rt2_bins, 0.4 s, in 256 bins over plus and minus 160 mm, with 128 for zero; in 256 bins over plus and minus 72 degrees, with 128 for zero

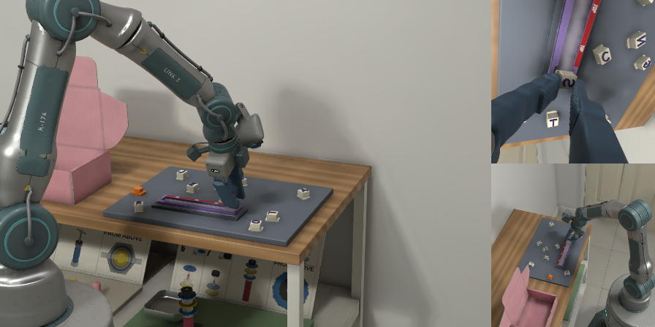R 417 -332 62, 37 -8 -93, 90 -20 38, 19. Base. Camera -1210 -671 739, 92 18 -34, 18 -98 -2

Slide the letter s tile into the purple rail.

0 128 128 122 128 128 128 208 128 128 128
